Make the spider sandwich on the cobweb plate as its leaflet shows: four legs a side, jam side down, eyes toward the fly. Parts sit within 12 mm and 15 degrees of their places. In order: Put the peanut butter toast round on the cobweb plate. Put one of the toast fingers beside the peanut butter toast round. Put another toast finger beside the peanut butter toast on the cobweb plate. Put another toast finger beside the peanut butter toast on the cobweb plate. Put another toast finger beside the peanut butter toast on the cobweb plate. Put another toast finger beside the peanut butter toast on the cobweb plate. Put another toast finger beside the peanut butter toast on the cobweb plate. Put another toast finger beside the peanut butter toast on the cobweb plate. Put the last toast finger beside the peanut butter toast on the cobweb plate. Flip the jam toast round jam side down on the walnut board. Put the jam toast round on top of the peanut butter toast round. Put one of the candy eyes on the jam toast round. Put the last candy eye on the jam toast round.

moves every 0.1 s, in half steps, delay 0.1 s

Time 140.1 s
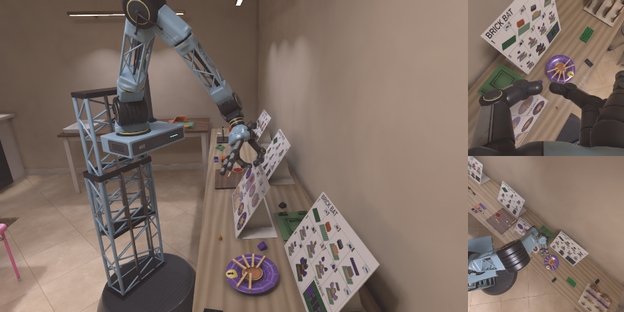C520 R516601508532580449418497442010t500482658i530625657m500516660r470625657e425458514

R507430596503474497500e454448564
R505432598501474499500
R504438602501474499500
R504444605501476499500
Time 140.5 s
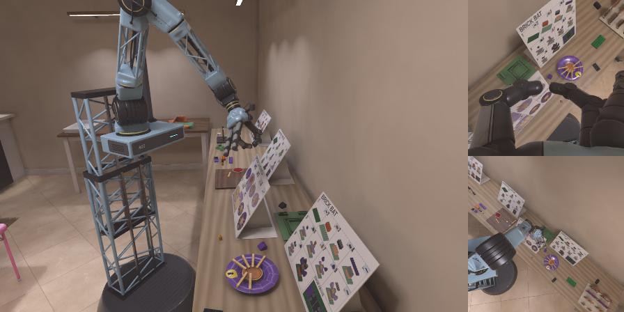C520 R517587527542579456429498429010t500482658i530625657m500516660r470625657e416448527

R502450606503476500500
R501454610503474500500e465472558
R500462612503472500500e468476553
R495470613503472500500e474482547
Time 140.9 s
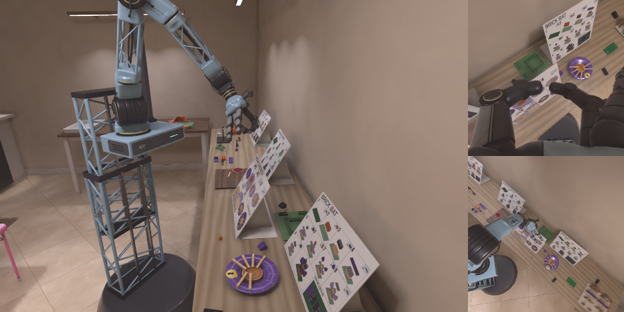C520 R517577549549580465443499418010t500482658i530625657m500516660r470625657e408440541

R494480615503472500500
R493488616501470501500
R493496616501470501500
R488506615501468501500
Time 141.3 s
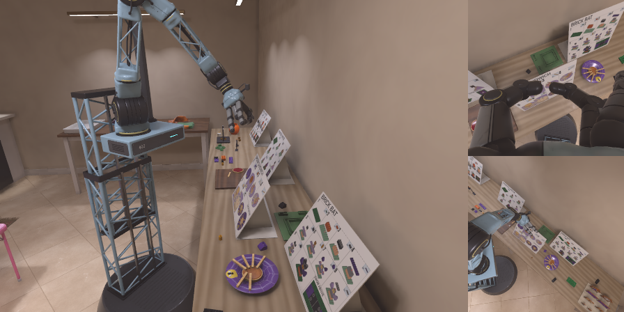C520 R515573575555580476462499407010t500482658i530625657m500516660r470625657e405437551

R486516615500468500500
R484526613500466500500
R484534610501464501500e561522478
R483542606500464503500e573528474
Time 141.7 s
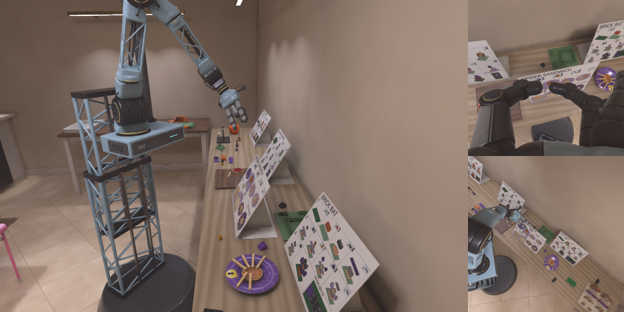C520 R512578599559580489484498401010t500482658i530625657m500516660r470625657e413439551

R481548602499462501500e585536477
R480556601500462500500e595544481
R480562601500460500500e603552483
R480566595500460500500e609560489
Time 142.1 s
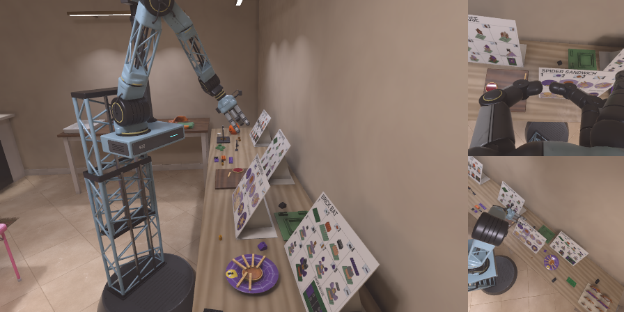C520 R509587617559580502507497400010t500482658i530625657m500516660r470625657e426445548

R480568592497460500500e610566493
R478572588499460499500e610574499
R478576585499458499500e609580503
R478580579499458499500e608586507
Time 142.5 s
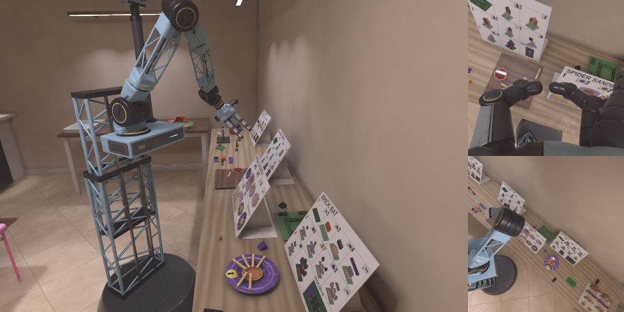C520 R504601636557580516534495406010t500482658i530625657m500516660r470625657e448458547

R479584575499458499500e603592512
R481586574499460499500e596596516
R481586574499460499500e589598520
R481588571499460499500
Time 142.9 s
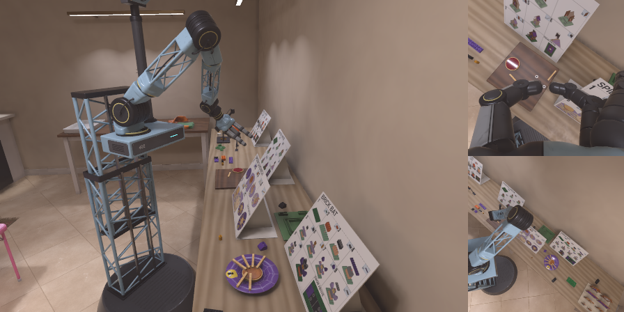C520 R500618652551580530560492420010t500482658i530625657m500516660r470625657e469476551

R481592568499460499500
R485596564499460499500
R485598561500460500500
R485600558500462500500
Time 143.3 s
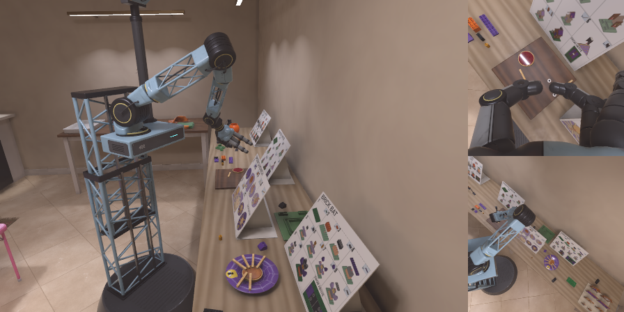C520 R496637666542581542579490440010t500482658i530625657m500516660r470625657e484495558

R485602555499464499500
R486604554500464497500e546606534
R488604552500464497500e539604535
R489598545499468499500e531596534
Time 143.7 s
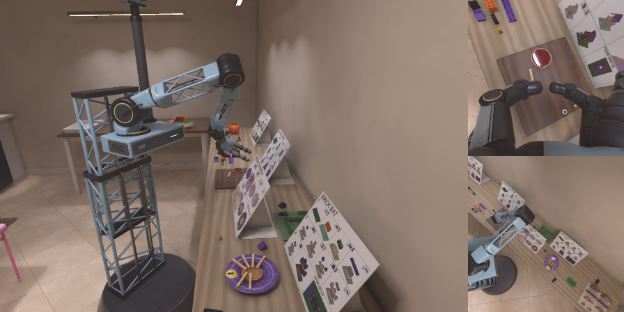C520 R492657678530581551592489462010t500482658i530625657m500516660r470625657e494515566

R490588541499472499500e523582534
R493576533499478499500e517570528
R495562526501482499500e512556525
R497542514501490499500e507540515
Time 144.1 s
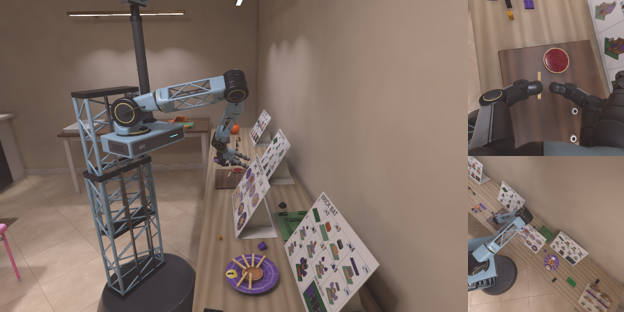C520 R490676687521581555598488482010t500482658i530625657m500516660r470625657e500534575

R499526507500494500500e504526504
R499514501500498500500e503516497
hold
hold
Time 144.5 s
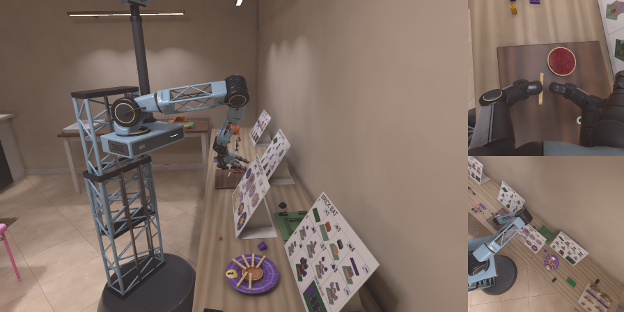C520 R490680688519581556598488484010t500482658i530625657m500516660r470625657e501538576

hold
R500506500t500497500m500503500
R500514500t500496500m500505500
R499526501500498500500m500504500
R499534501
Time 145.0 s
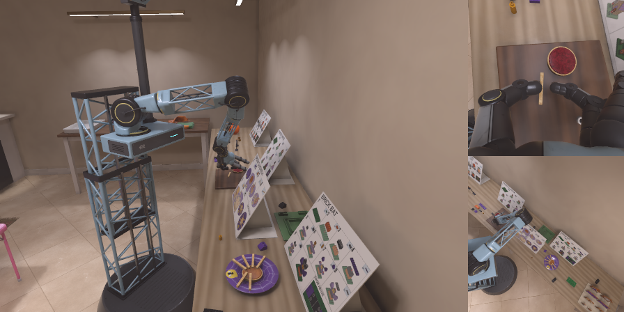C520 R490681688519581556598487484015t500480658i530625657m500518660r470625657e501539576

R499540501500498500500
R499538501
R500530500
R500522500
